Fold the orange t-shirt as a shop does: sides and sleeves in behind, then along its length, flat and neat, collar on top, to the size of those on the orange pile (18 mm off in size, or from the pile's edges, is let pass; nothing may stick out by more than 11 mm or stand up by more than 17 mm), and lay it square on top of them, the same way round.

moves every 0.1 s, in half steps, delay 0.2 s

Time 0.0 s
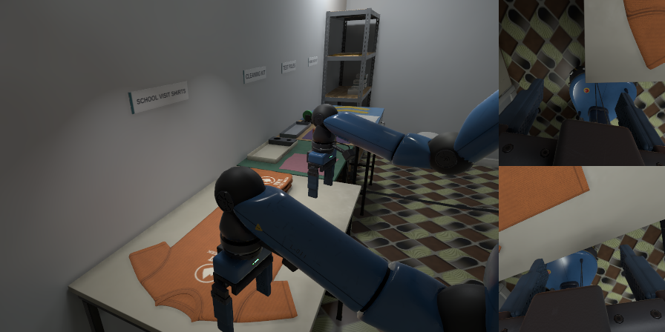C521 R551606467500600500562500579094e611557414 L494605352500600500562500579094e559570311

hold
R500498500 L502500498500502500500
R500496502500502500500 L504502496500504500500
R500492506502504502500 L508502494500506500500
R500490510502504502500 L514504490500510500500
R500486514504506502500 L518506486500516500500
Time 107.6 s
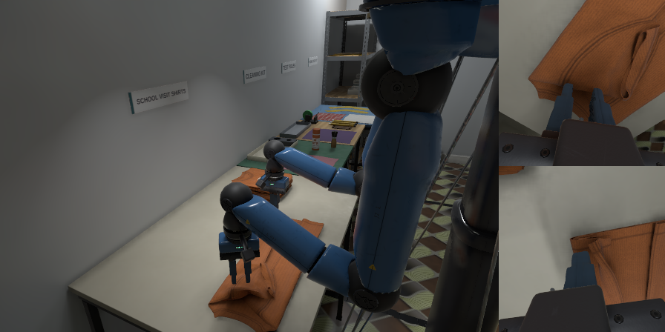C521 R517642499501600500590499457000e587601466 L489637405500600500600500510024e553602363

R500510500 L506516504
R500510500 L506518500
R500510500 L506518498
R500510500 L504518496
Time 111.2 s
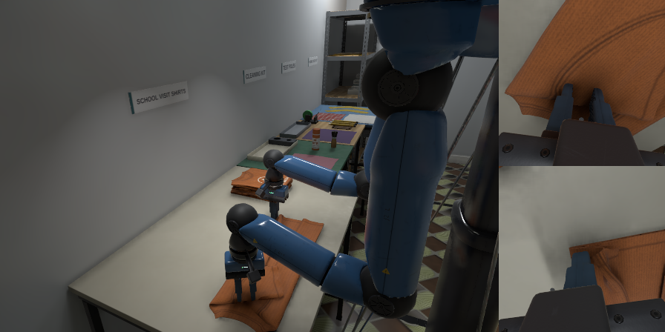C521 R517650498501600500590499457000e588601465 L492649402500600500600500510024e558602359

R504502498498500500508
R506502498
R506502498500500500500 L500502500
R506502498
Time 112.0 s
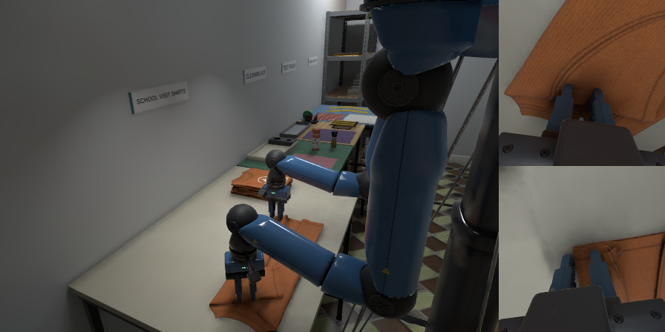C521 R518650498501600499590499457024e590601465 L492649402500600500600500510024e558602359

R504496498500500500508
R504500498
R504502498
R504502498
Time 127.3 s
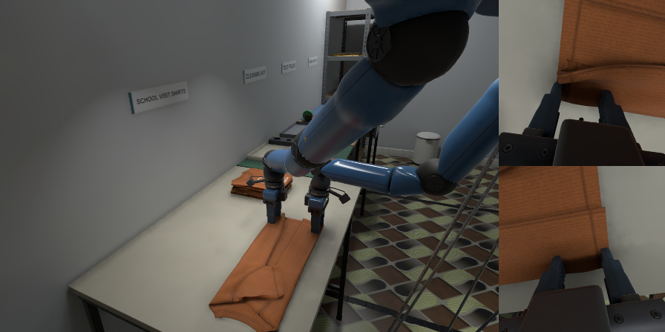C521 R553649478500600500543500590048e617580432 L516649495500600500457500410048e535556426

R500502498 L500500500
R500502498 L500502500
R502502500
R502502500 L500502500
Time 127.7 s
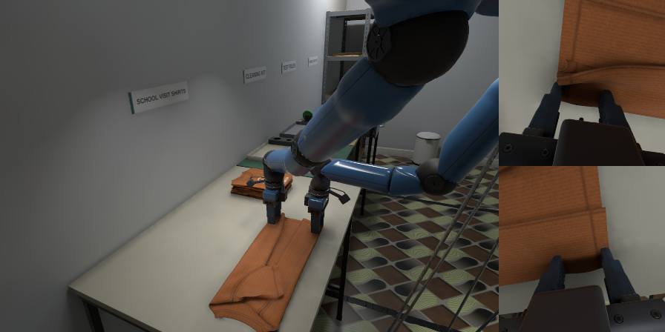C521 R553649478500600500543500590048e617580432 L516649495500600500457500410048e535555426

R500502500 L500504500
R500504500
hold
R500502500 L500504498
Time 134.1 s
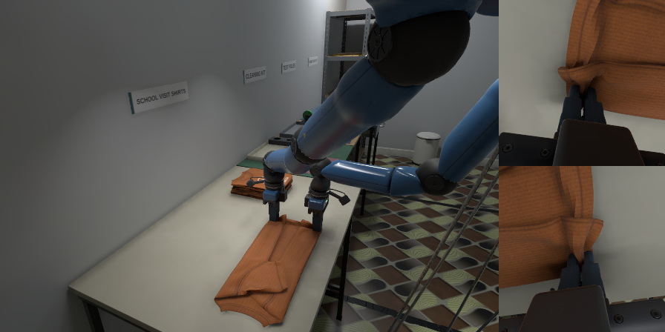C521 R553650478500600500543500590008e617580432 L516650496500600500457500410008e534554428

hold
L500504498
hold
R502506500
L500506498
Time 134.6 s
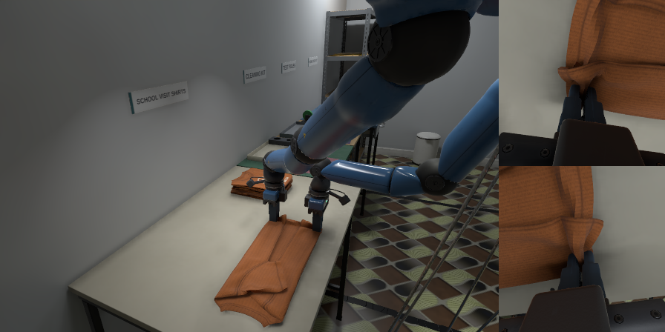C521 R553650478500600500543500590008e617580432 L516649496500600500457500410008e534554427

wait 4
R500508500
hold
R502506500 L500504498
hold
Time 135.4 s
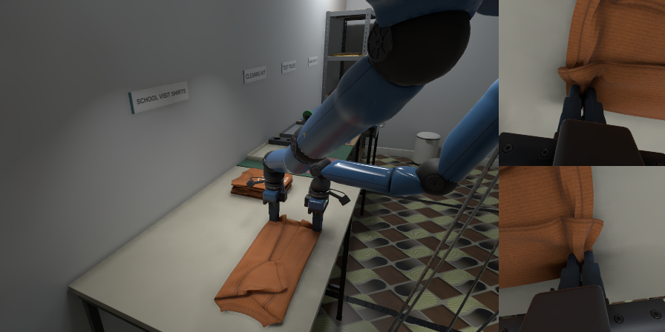C521 R553650478500600500543500590008e617580432 L516650496500600500457500410008e534554428

hold
R502504500
R502500500 L502502496498500500500
R502496500 L500498496
R500492500 L500492498
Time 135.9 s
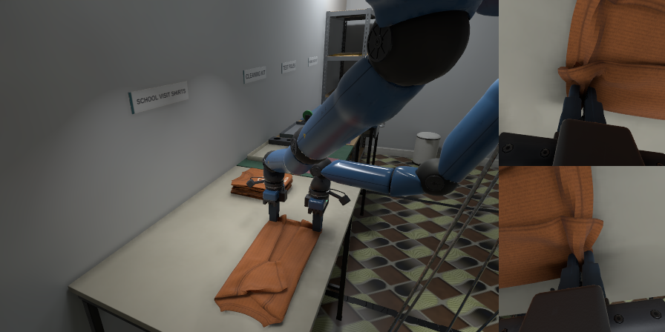C521 R553650478500600500543500590008e617580432 L516649496500600500457500410008e534554427

R500486500 L500486498
R500480500 L502482500502500498500
R500478500502500500500 L502478500
R502476500504500500500 L500474500502500498500
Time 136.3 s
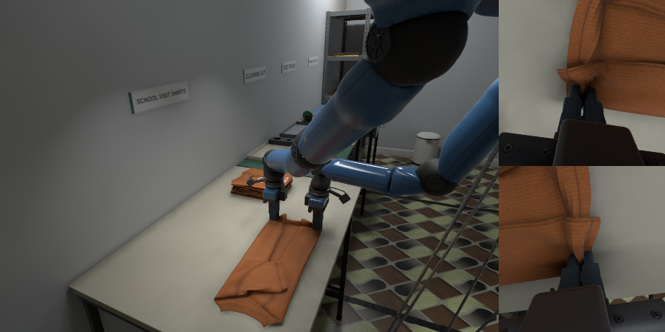C521 R553647478500600500543500590007e618581432 L516647496500600500457500410008e535558424

R500472502504500500500 L500474500504500498500
R500472502504500498500 L500472502504500496500
R500470504506500498500 L502470502506500496500
R502468504508500498500 L502470504508500496500
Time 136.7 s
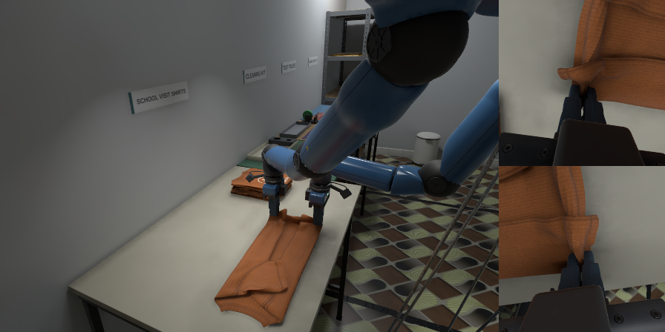C521 R553642479500600502543498590007e618581431 L516642496502600502457503410008e536562420

R502468504510500498500 L502470502508500494500
R502468502510500496500 L502466504508500492500
R502468504510500496500 L502468504510500492500
R502468506512500496500 L502468506514500492500
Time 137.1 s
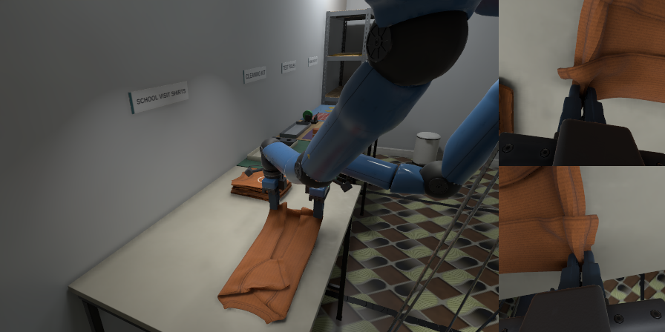C521 R553635479502600509542491590007e619581430 L517635496506599508458510410008e536566415

R504468506514500494500 L504470506514500492500
R504468504514500494500 L504468506514500492500
R504470506514500494500 L504470506516500492500
R504472506514500494500 L502472506516500490500
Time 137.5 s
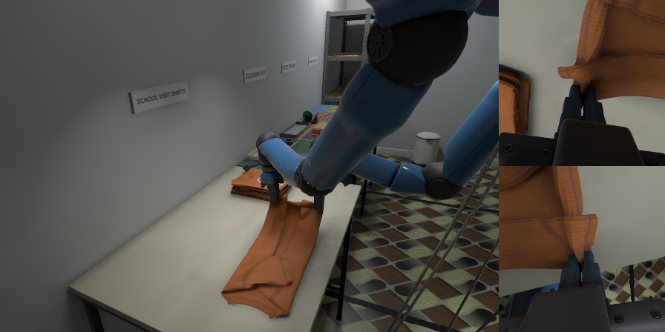C521 R554628481505598518542481589007e618582429 L517628498512598517458521412008e535570411

R502472506514500494500 L502474506516500490500
R502476506514500494500 L502474506516502492500
R502478506512498496500 L504478506514502492500
R502480504512498496500 L504480506512500492500
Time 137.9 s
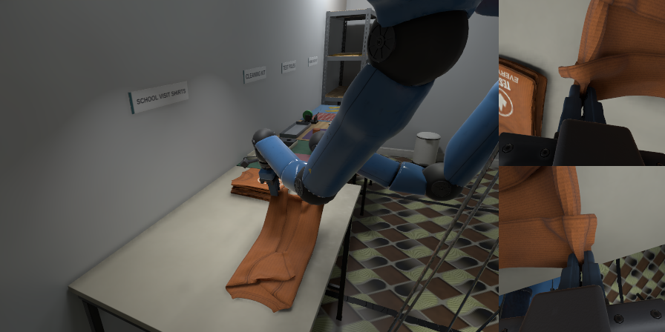C521 R555622482509595528541470586007e617582427 L518622499519594529460534415008e535572407

R504484504510500496500 L502482504510500494500
R504486504508500496500 L502486502510500496500
R502490502506500496500 L502492502508500496500
R500494500504500498500 L502496502
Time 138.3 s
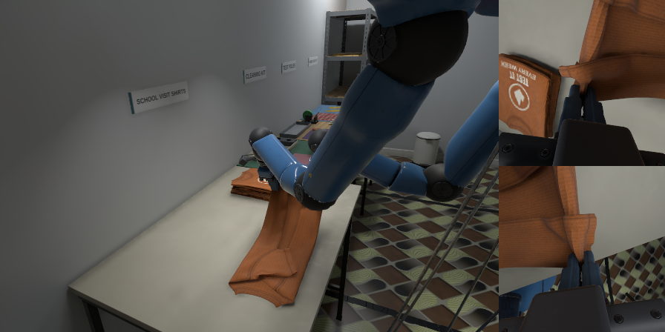C521 R555618483512593536539462584007e617582426 L518618500523590537461544419008e535574404

L500496502
R500500502502500500500
hold
hold
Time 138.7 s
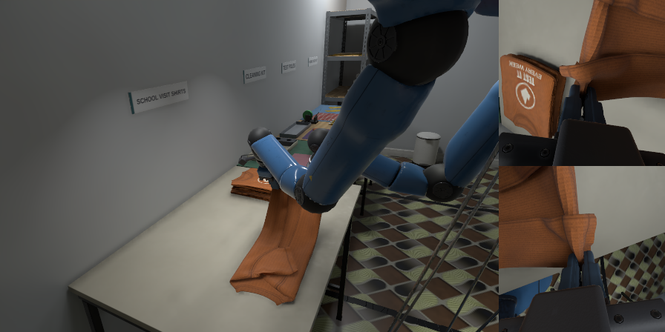C521 R555617483513591538539460583007e617582426 L518617500524589539462546420008e534574404

hold
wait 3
B497504500
B492511500
B486519500
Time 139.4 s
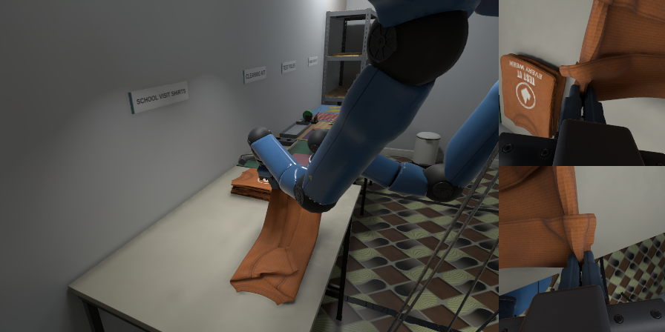C521 R555617483513591539539459583007e617582426 L518617500524589539462546420008e534574404

B481526500
B476531500
B473535500
B472537500
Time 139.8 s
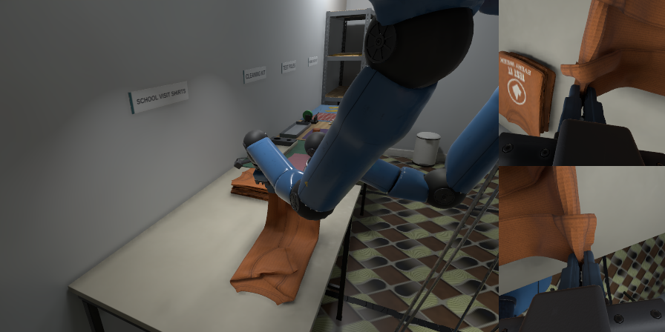C521 R550617471513591539539460583007e612582414 L513617488524589539462546420008e529574391

B472538500
B472537500
B474534500
B477530500
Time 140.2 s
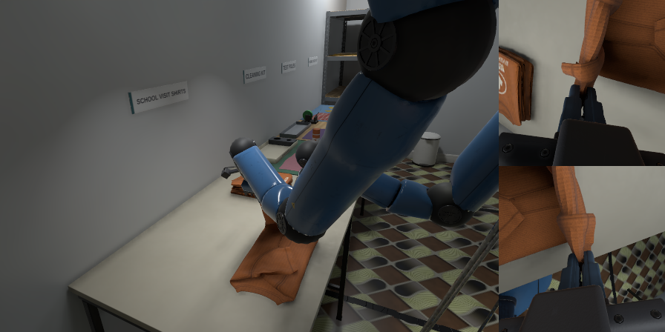C521 R542617454513591539539459583007e605582399 L505617471524589539462546420008e522574377

L502500500 B482524500
B487518500
L504502506500500500500 B492510500
hold
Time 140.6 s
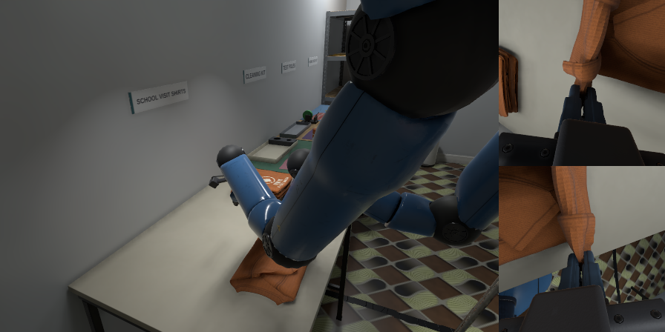C521 R535616438513591539539459583007e597582382 L498616455525588540462547420008e515574359

hold
hold
hold
hold
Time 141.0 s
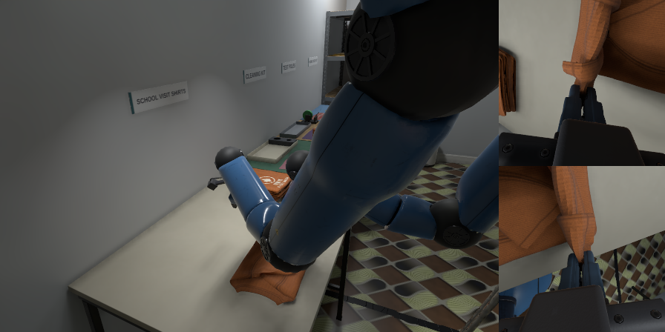C521 R535617438513591539539459583007e597582381 L499617455525588540462546420008e514574358

hold
hold
hold
hold
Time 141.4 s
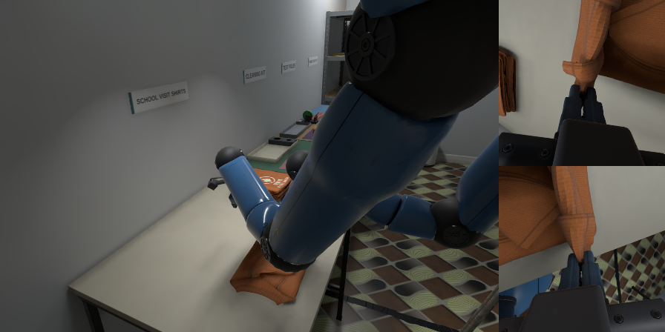C521 R535617438513591539539459583007e597582381 L498617455525588540462547420008e514574358

hold
R500502498 L500502498
R498504494 L498504494
R498504492502500500500 L496504492502500498500
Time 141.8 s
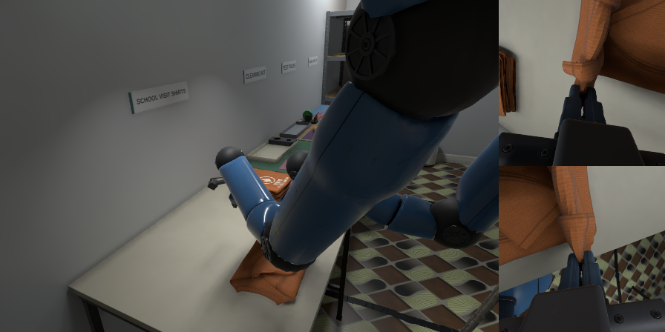C521 R535617438513591539539459583007e597582381 L499617455525588540462546420008e514574358

R498506492 L496506492
R496508492504498498500 L496508490502500500500
R496510490 L496510488504498500500
R496512488502500500500 L496512488504498498500
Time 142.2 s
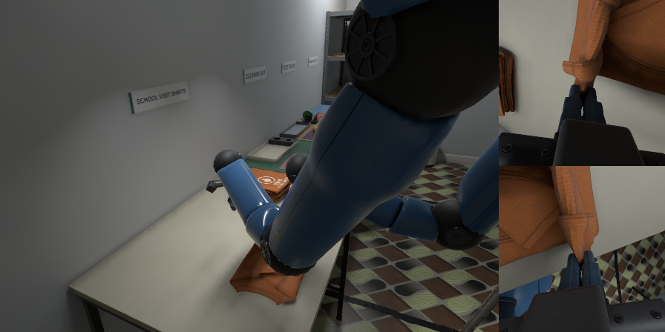C521 R535618437513591540539458582007e597582380 L498618454525588541462548420008e514575357

R496512486504500500500 L496512486504500498500
R496514484 L496514484504500498500
R494516484504498498500 L494516484504500498500
R494516484506498498500 L492516484504500498500
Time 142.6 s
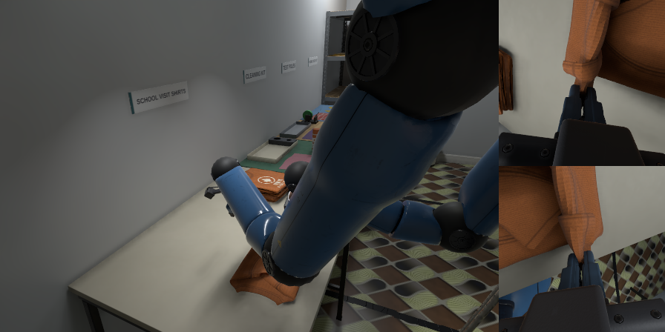C521 R534621434513590542538456581007e598582378 L497621451526586543463550422008e515577353

R494516484 L492518482506498498500
R494518482504500500500 L494518482506498498500
R494518482506500498500 L494518480504500498500
R494518480506498498500 L492518480504500498500
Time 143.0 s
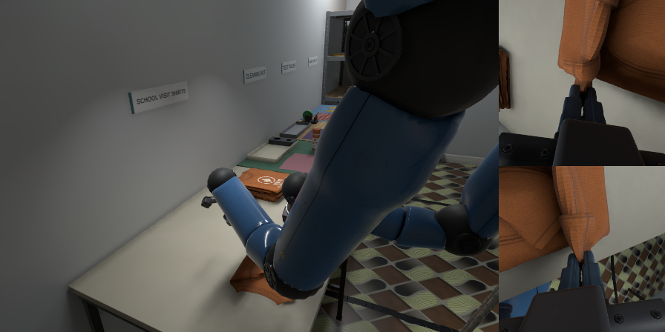C521 R532625430514588546537453580007e599583376 L495626447527584547465554423008e516580348

R492518480504498498500 L492520480506498498500
R494520480504498498500 L492520480506498498500
R492518482506498500500 L492518482506500498500
R494520482506500500500 L494520480504500498500
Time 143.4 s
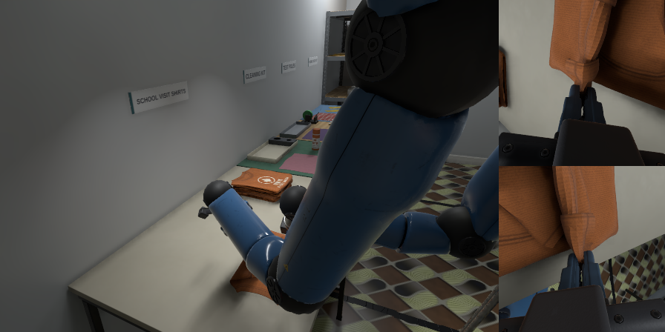C521 R531629426515586549535449579007e598583375 L494629443528582550466557425008e516581344

R494520480504500498500 L494520480506498496500
R494518480504498498500 L492518480
R492516482504498500500 L492518482504500498500
R494518482504498498500 L492518482506500498500
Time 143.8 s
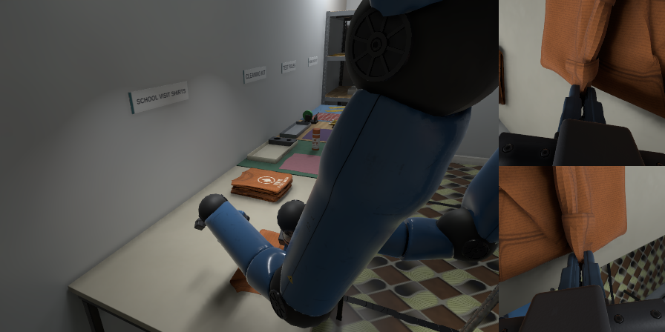C521 R529634422515584552534446577007e598583373 L492634438529579553468561427008e517583340

R494518482506498498500 L494518482506498498500
R494516484 L494516482504498498500
R494514484504500500500 L494514484504500498500
R494514486504500500500 L494516484504500498500
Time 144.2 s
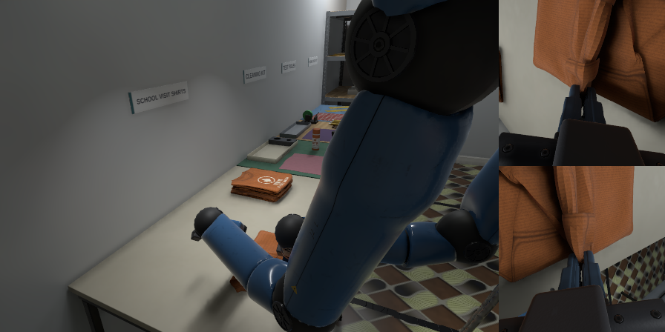C521 R528638418515582556532443575007e597583371 L490638434530577557470564429008e518584335

R496514486504500498500 L494516486504500498500
R496512488 L494512488
R496512490502498500500 L496510490502500500500
R498510490502498500500 L498508490504498500500
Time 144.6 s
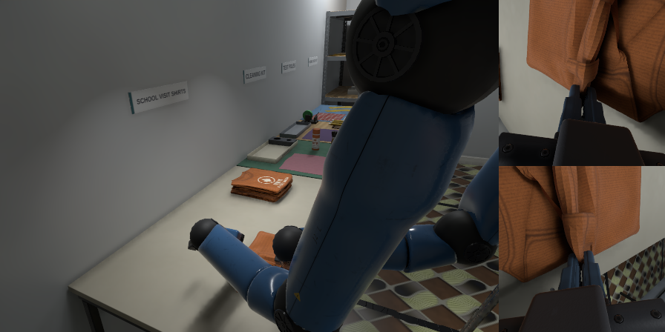C521 R527641415516580558532440574007e596582370 L489641431531575559470566431008e518585334

R498508492 L498506492
R498504494502500500500 L498506492502500498500
R498502496
R498502496 L498504498
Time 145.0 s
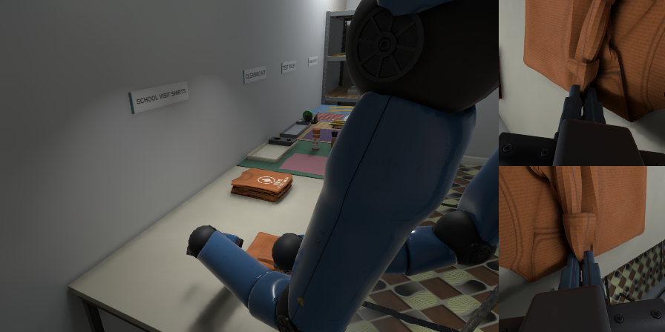C521 R526643413516579559531440573007e595582370 L489643430531573560471568432008e519585332

hold
R500500500
hold
hold
R500498498502500498527 L500498498500500500526
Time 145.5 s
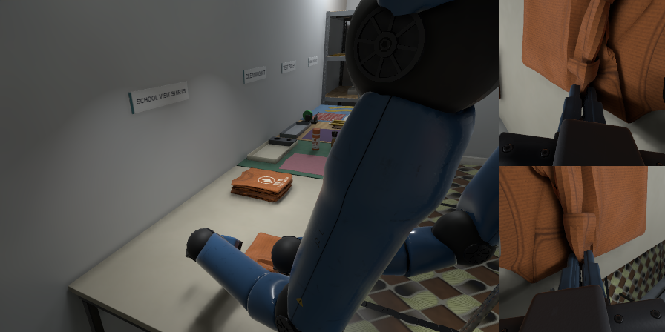C521 R526643413516579559531439573007e595582369 L488644429532573561471568433008e518585332

hold
R500498498500500500500 L498496496
R500496496
R498496496 L500496496
R498496496 L500496496
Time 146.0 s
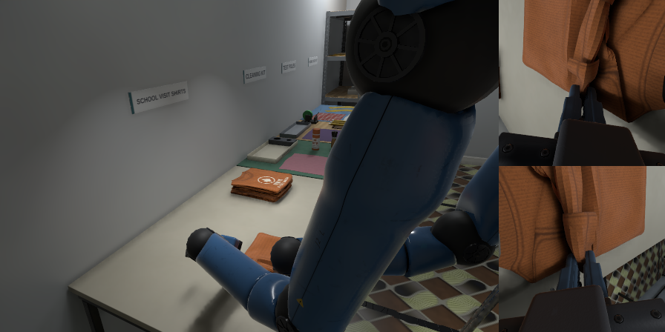C521 R526643413516579560531439573024e594582369 L488643429531573561471568433015e519585331

R498496498 L498496496
R500496498
R500498498 L500498500
hold
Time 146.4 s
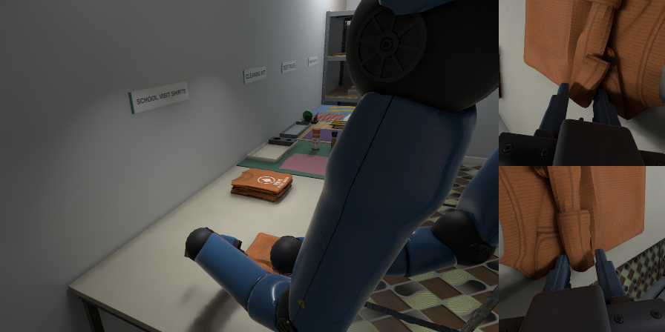C521 R525642412516579560531439573034e594582369 L488642428532573561471568433034e519585331

hold
hold
R502498502498500502507 L502496502498500502508
R502496506496500502515 L502494504496500502515
R502496508494500504500 L504496506492500502500
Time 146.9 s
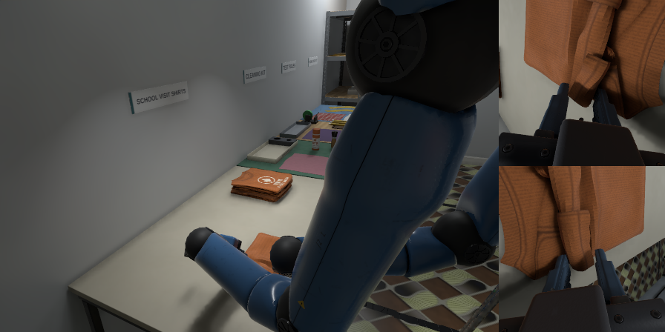C521 R525642412516579560531439573034e594582369 L488642428532573560471568433034e519585331

R502496508490500506519 L504496506488500504523
R502498508486498506500 L504498506484502506500
R502498508486498506507 L506498506482502506507
R500500508484500508500 L506498506480500506500
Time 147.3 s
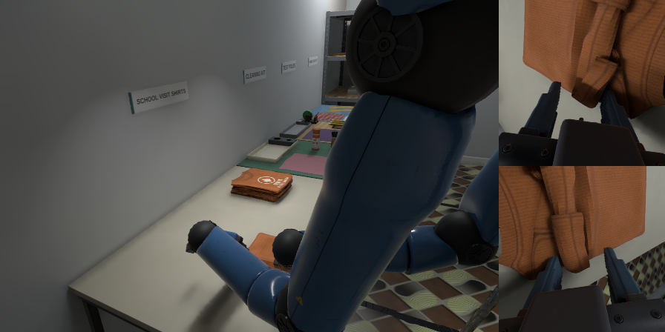C521 R526641413513583554533445576057e597583370 L488641429530578555469562428057e518585334

R500500508482500510500 L506500506478500506500
R498502506480498512500 L504502504478502508500
R498506504478498512500 L504504500476502508500
R498508502478500512500 L502506500474502508500
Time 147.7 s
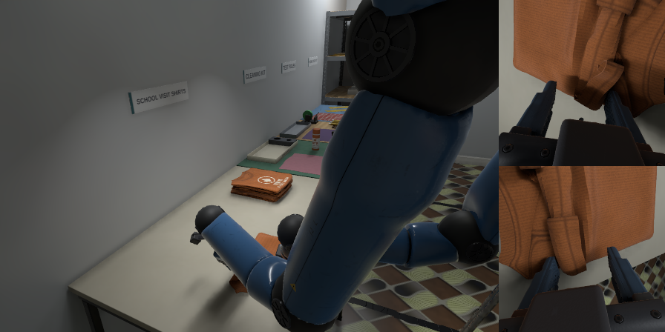C521 R526641415508589545535455582064e599583372 L490641430527586544467551420064e517583338

R496506502480500510500 L502506500476502508500
R496506502480500510500 L502506498478500508500
R496506500482500510500 L504506498478500508500
R498506500482500510500 L502506498478500506500
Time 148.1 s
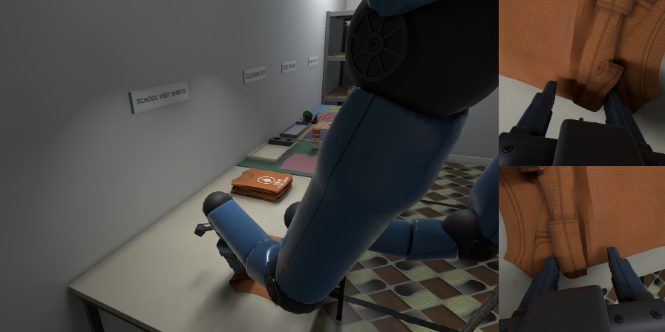C521 R525643416499596528538474589064e601584374 L490643430521595525463531413064e516580346

R498504500484500510500 L502504498480500506500
R498504500486500508500 L502504498484502506500
R498504500490500506500 L502502500488500504500
R500502500492500504500 L500502498490500502500
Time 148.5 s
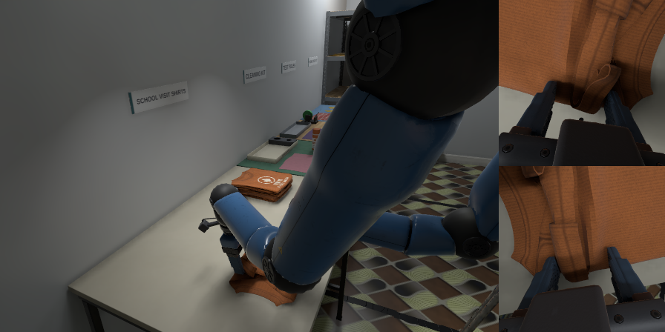C521 R524644416493598517539488591064e603584376 L491644430517598511462517409064e515578352

L500502498494500502500
R498500498 L500500498
R498500496 L500500496
R498500494 L498500494
